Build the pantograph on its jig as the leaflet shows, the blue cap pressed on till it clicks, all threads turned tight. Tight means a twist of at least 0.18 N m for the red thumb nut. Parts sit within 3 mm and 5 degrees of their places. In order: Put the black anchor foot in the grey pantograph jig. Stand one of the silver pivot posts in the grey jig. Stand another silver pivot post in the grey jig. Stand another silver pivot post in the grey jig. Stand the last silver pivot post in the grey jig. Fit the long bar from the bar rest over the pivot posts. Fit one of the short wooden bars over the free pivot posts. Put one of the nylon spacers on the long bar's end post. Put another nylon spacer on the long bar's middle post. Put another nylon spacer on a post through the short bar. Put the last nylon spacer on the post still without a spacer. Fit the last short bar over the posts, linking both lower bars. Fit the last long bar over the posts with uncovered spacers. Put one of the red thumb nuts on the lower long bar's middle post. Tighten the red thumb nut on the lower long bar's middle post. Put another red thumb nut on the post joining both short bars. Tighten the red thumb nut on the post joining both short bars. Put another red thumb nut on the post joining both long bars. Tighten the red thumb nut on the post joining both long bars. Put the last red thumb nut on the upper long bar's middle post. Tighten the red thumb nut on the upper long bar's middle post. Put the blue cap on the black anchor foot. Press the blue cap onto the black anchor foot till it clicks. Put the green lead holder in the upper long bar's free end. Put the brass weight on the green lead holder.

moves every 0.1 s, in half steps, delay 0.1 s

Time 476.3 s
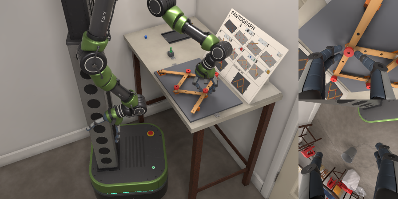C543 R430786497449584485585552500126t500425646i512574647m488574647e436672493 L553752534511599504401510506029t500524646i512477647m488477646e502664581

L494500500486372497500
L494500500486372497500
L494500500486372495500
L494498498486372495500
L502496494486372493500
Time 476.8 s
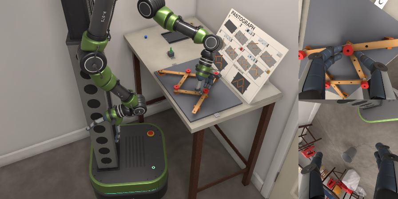C543 R430786497449585485585552500126t500425646i512574647m488574647e436672493 L551752535509599505441509420029t500524646i512477647m488477646e491673594

L510496490486372493500t500494500i500505500m500505500
L517496487488372491500
L527494487487392489500t500495500i500505500
L512504493492434494500t500499500i500505500m500505500
L504502500496472496500i500501500m500505500
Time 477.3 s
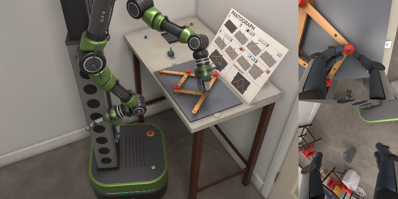C543 R430786497449585485585552500126t500425646i512574647m488574647e435672493 L551752533509600504528501404020t500518646i512481647m488482646e478677602

Lt500501500i500501500
L494500504502518500500m500505500
L496502504506556502500m500505500
L498502504510594504500m500505500
L502500504512618503500m500505500
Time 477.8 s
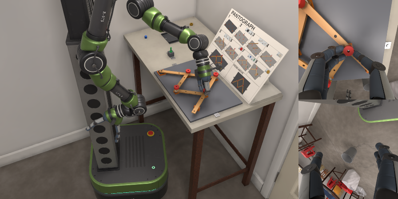C543 R430786497449585485585552500126t500425646i512574647m488574647e436672493 L552752533510599504507503400017t500519646i512481647m488489647e479677601

L502500504512628505500m500505500
L502500506512632505500m500505500
L502500504512634505500t500496499i500505499m500502499
L504500504514634505500t500492497i500508497m500505497
L504500502514632505500t500488496i500511496m500506496
